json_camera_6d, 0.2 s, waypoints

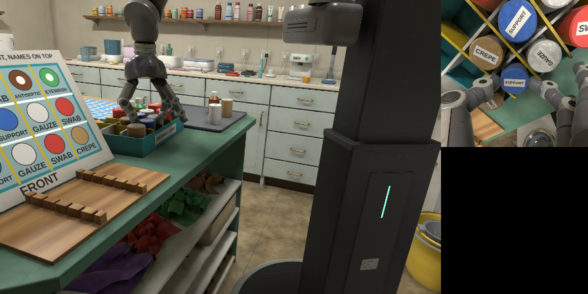R -213 -85 893, -5 94 32, 86 -12 50, 42, tips 0 -34 175, 30 98 175, 0 32 177, -30 103 173. Base. Camera 1109, 5 -94 -33
{"arm": {"position": [-0.213, -0.085, 0.893], "rotation": [-0.509, -0.306, 0.805, 0.859, -0.122, 0.497], "gripper": 0.042, "thumb": [0.000, -0.034, 0.175], "index": [0.030, 0.098, 0.175], "middle": [0.000, 0.032, 0.177], "ring": [-0.030, 0.103, 0.173]}, "base": [0.000, 0.000, 0.000]}

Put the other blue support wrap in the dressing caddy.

{"arm": {"position": [-0.212, -0.086, 0.893], "rotation": [-0.512, -0.302, 0.804, 0.857, -0.120, 0.500], "gripper": 0.028, "thumb": [0.000, -0.028, 0.174], "index": [0.030, 0.098, 0.175], "middle": [0.000, 0.022, 0.175], "ring": [-0.030, 0.102, 0.173]}, "base": [0.000, 0.000, -0.001]}
